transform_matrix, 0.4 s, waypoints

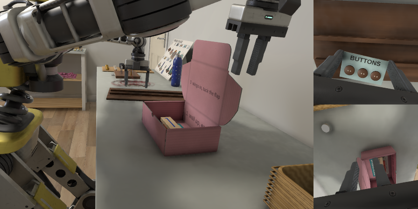R 496 -267 1036, -3 14 -99, -99 -13 1, 30. L 346 414 836, -2 -8 -100, 97 -26 0, 89. Base. Camera 215 -724 1098, 20 93 -30, 98 -18 8
right matrix: 0.127 -0.992 -0.025 0.496 -0.982 -0.130 0.141 -0.267 -0.143 0.007 -0.990 1.036; gripper: 0.030
left matrix: 0.256 0.967 -0.019 0.346 0.963 -0.257 -0.078 0.414 -0.080 0.001 -0.997 0.836; gripper: 0.089
base: 0.000 0.000 0.000

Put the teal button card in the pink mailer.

right matrix: 0.128 -0.992 -0.025 0.496 -0.982 -0.130 0.141 -0.267 -0.143 0.007 -0.990 1.035
left matrix: 0.169 0.985 -0.026 0.357 0.985 -0.169 -0.026 0.354 -0.030 -0.021 -0.999 0.879; gripper: 0.087
